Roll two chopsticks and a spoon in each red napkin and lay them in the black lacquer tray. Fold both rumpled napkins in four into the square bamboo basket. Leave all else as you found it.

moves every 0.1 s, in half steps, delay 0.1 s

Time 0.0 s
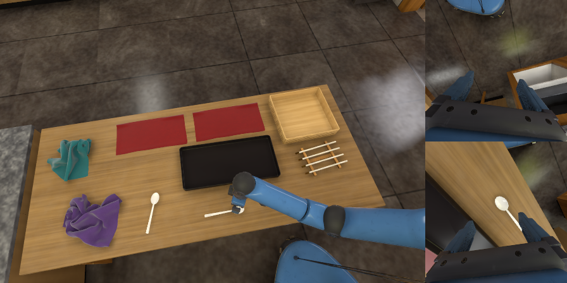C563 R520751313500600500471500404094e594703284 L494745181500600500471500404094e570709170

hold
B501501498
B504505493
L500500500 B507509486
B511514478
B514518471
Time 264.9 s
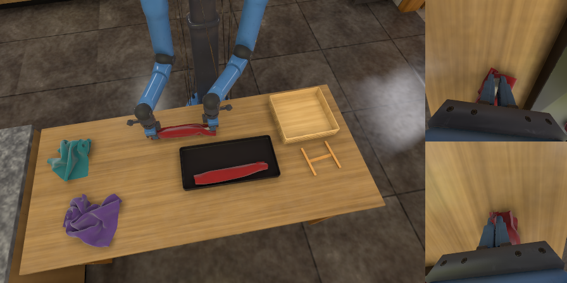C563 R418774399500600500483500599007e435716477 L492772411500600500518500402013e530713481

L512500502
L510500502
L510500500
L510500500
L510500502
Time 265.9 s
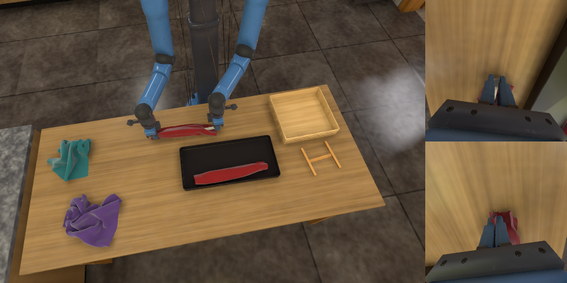C563 R418774399500600500483500599007e435716477 L498772412500600500518500402013e533714484

L512500502
L510500502
L510500500
L510500500
L510500500
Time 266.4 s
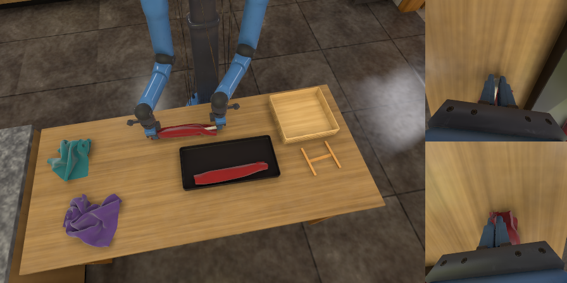C563 R418774399500600500483500599007e435716477 L501772412500600500518500402013e534714485

L510500500
L508500502
L504500502
hold
hold
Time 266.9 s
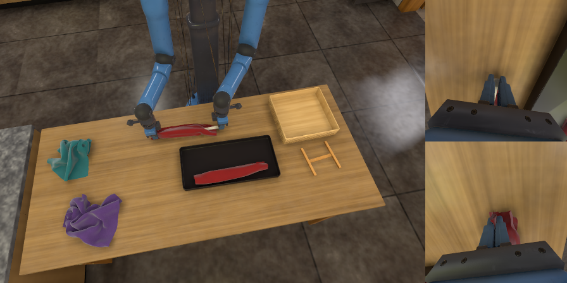C563 R418774399500600500483500599007e435716477 L503772413500600500518500402013e535714486

hold
hold
hold
hold
hold
hold
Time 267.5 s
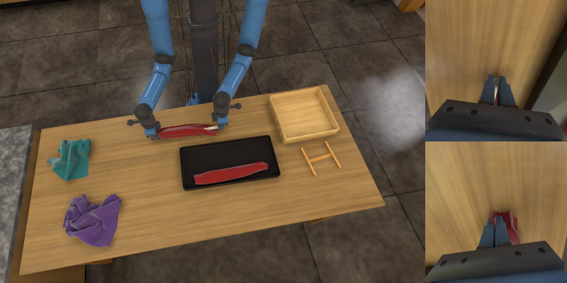C563 R418774399500600500483500599007e435716477 L503772413500600500518500402013e535714486

hold
hold
hold
hold
hold
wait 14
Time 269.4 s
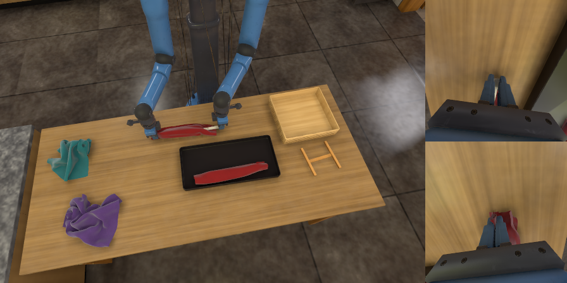C563 R418774399500600500483500599007e435716477 L503772413500600500518500402013e535714486

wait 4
L504500500
L508500500
L512500502
L516500502
L520500502
L522500502
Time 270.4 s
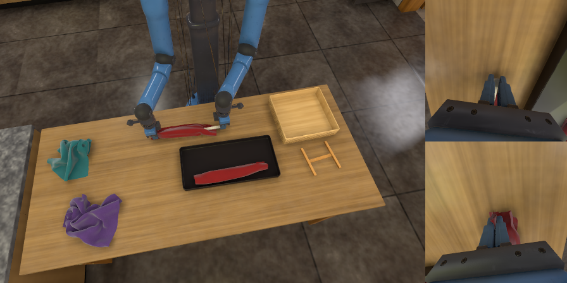C563 R418774399500600500483500599007e435716477 L506772413500600500518500402013e536715488

L522500504
L522500504
L522500502
L522500502
L522500502
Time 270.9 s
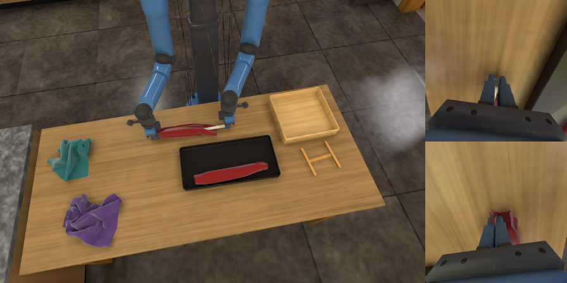C563 R418774399500600500483500599007e435716477 L512772414500600500518500402013e538715490

L522500504
L522500504
L522500504
L520500502
L520500502
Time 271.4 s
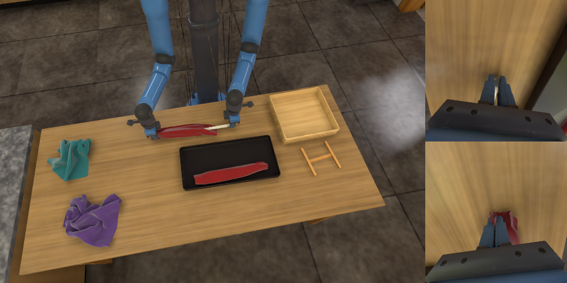C563 R418774399500600500483500599007e435716477 L518772415500600500518500402013e539716493

L522500502
L522500504
L522500504
L522500504
L522500502
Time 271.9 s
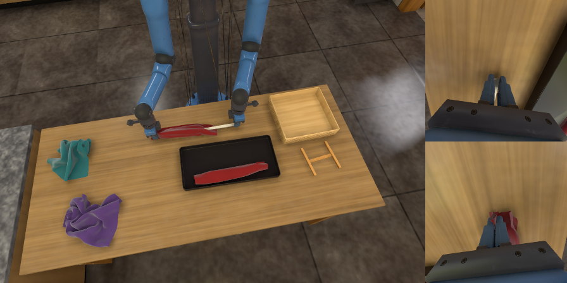C563 R418774399500600500483500599007e435716477 L524772416500600500518500402013e541716495

L522500502
L522500504
L522500504
L522500502
L522500502
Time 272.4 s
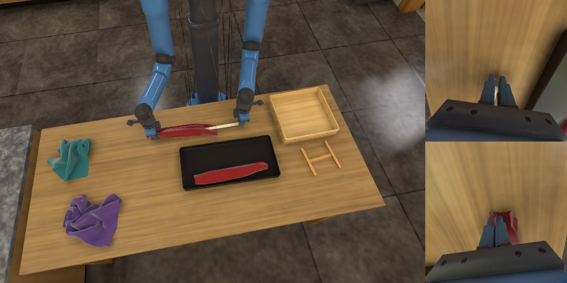C563 R418774399500600500483500599007e435716477 L530772418500600500518500402013e542716497

L522500502
L522500502
L522500504
L522500504
L522500504
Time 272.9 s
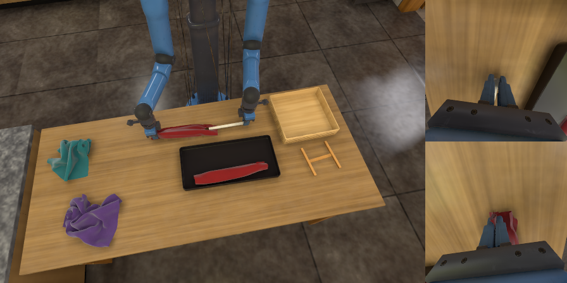C563 R418774399500600500483500599007e435716477 L536772419500600500518500402013e542717498

L524500504
L524500502
L526500502
L526500504
L526500504
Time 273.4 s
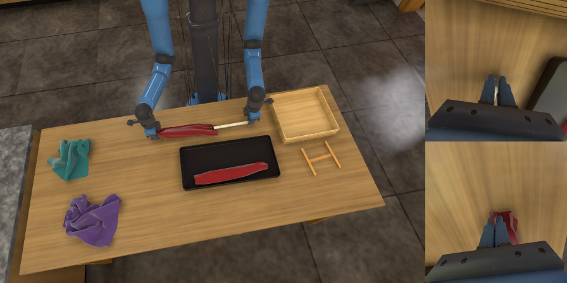C563 R418774399500600500483500599007e435716477 L543772420500600500518500402013e543717500

L524500502
L524500502
L526500504
L526498504
L524500504
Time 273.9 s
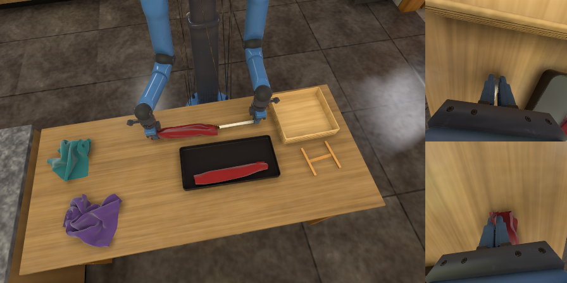C563 R418774399500600500483500599007e435716477 L550772421500600500518500402013e543717501

L522500504
L516500502
L510500500
L506500500
hold
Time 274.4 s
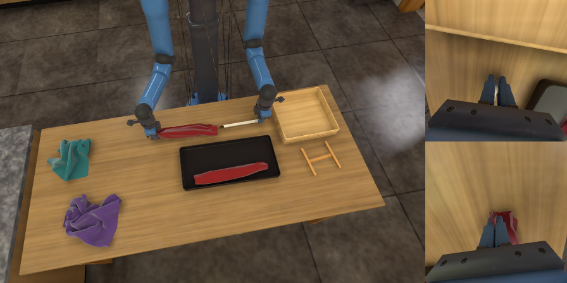C563 R418774399500600500483500599007e435716477 L555772422500600500518500402013e543717501

hold
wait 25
L500504500
L502506500
L502508500
L502510498
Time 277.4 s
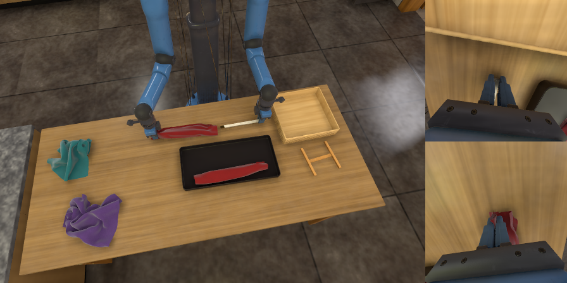C563 R418774399500600500483500599007e435716477 L555773422500600500518500402013e543717501

L502510498
L502506500
L502504500
hold
hold
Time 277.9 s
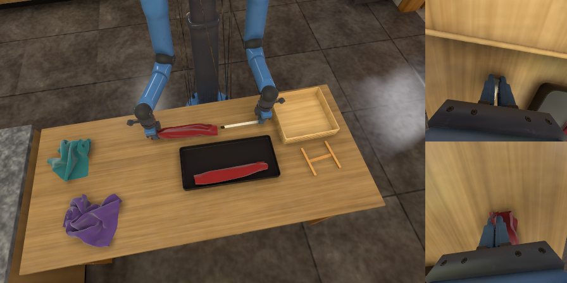C563 R418774399500600500483500599007e435716477 L556775422499600500518500402013e543717501

hold
R500504500500500500536 L500502500502500498510
hold
hold
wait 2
R500498500
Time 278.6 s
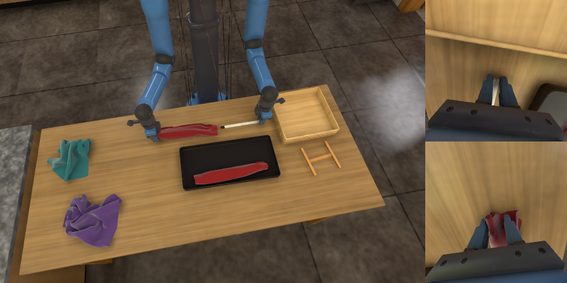C563 R418775399500600500483500599043e435716477 L556775422499600500518501402023e543717501

hold
hold
R500494500500500500497 L500494500
R500486500 L500486500
R500478500 L498474500
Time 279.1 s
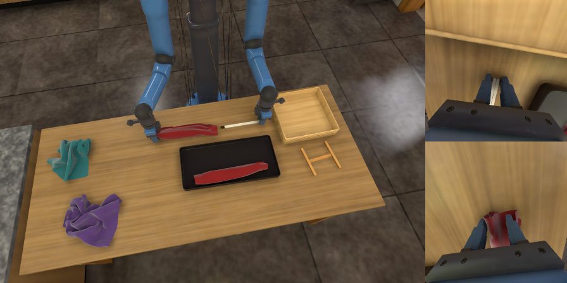C563 R418773399500600500483500599043e435716477 L556774422500600500518500402023e543717501

R498470500 L494466500
R496472502500500500497 L478468500
R496478506 L458476498
R494488508 L438486495500500500500
R492492508 L426492495
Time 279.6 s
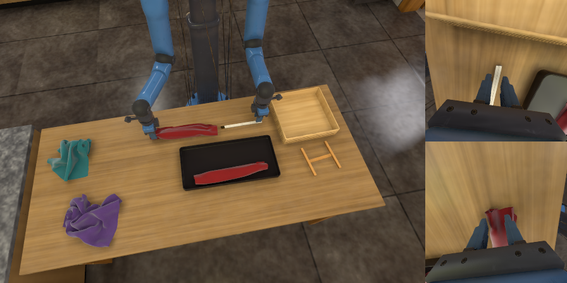C563 R417767400500600500483500599037e435716478 L547767421500600500518500402023e543717500

R492494508 L420494495
R492496508500498500500 L418494495
R490496508 L420496495
R490494508 L420496495
R492494508 L418494495
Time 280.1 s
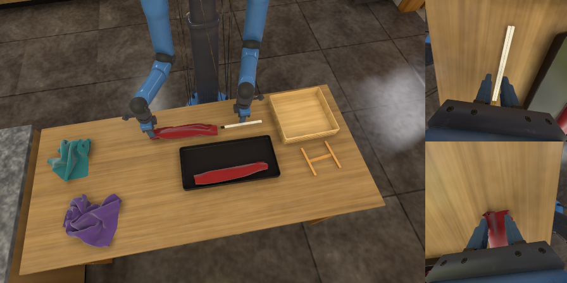C563 R415766402500600500482500598037e435717479 L525765420500600500518500402023e541716497

R492496508 L418494493500498500500
R490496508500498500500 L418494493
R490494508 L420494495
R492494508 L424496495
R494496508 L430496495500500502500
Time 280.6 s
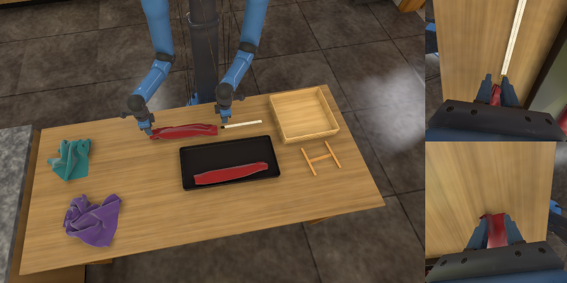C563 R412764404500600500482500598037e435717480 L503764418501600500519500402023e536715490

R494496506 L446496497
L464496498
R498498502 L484498498
hold
hold
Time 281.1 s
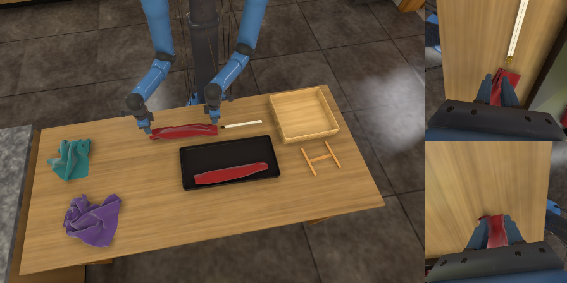C563 R411764405500600500482500598037e435717481 L494764417500600500519500402023e533714487

hold
R504502502500500498497 L498502500500500500510
R510506504 L496504498500502500500
R516510508498498500500 L496510496498506500500
R522512510 L496514496498508500500
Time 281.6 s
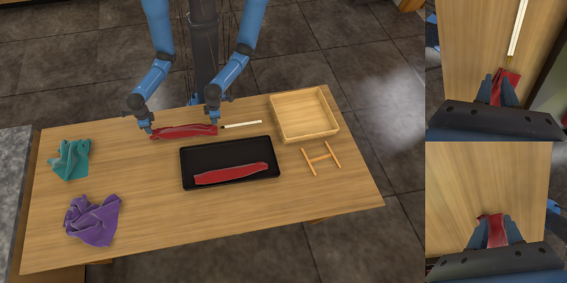C563 R413765406500600500481500598037e436717482 L494765417500600500517500401033e532714487

R526514510498500500500 L494516496498510500500
R526516510 L494516496498510500500
R524516512498500498500 L494516496498508500500
R520516510 L494516496498508500500
R512516506498500500500 L496516496
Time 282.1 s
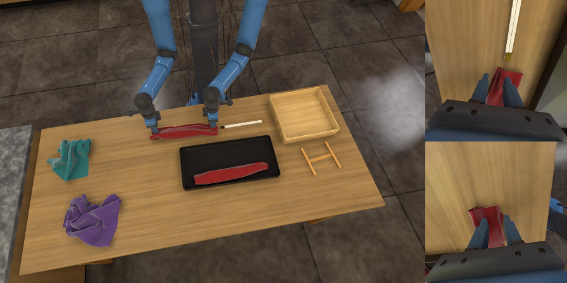C563 R419769409501600498481502598034e437717487 L492769416500600498509498400033e532714486

R508518504 L498516498498502500500
R504516500 L500516500
R500516500 L500516502
R500516500 L500514500
R500514500 L500514500
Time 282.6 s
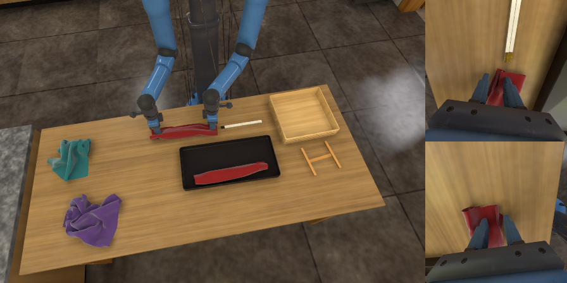C563 R421774409501600498481503598034e438717489 L492774415500600497507497400033e532714486

R500510500 L500510500
R500506500 L500506500
L500506502
hold
hold
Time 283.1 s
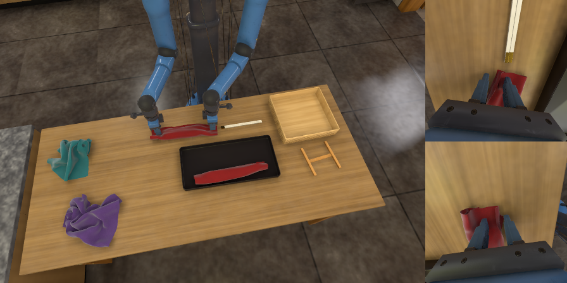C563 R421775409501600497481503598034e438717489 L492775415500600497507497400033e532714486

R500504500500500500497 L500504500502500500497
hold
R500502502
R500502502502500500497 L500504502502500500497
hold
R500502500502500500497 L500504502502500500497
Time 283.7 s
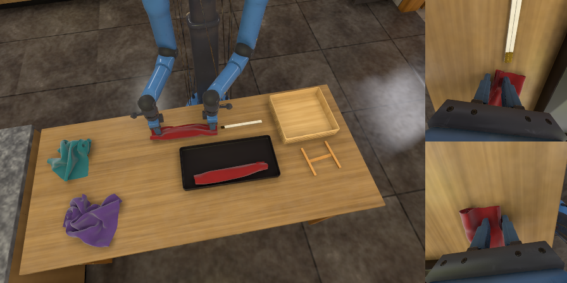C563 R421776409501600497481503598028e438717489 L492775415501600497507497400027e532714486

hold
R500502500500500498497 L500506502500500500497
hold
R500502500500500500497 L502504502502502500497
hold
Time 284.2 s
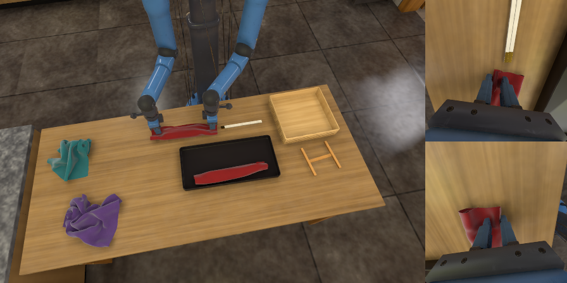C563 R421776409501600497481503598023e438717489 L492775415501600496507496400021e532714486

R500502500500500500497 L500506502502500502497
hold
R500502502502500500497 L500504504502500500497
hold
R500502500500500500497 L500506502502500500497
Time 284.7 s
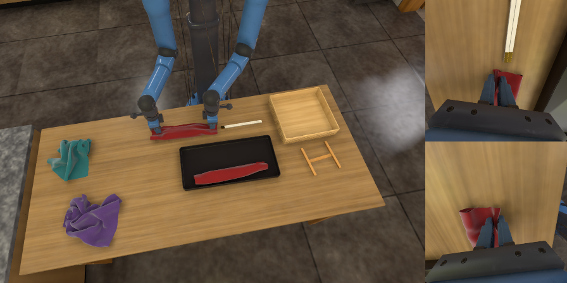C563 R421776409501600497481503598014e438717489 L492775415500600497507497400013e532714486

hold
R500502500500500500497 L502506502502500500497
hold
L502506502500500500497
hold
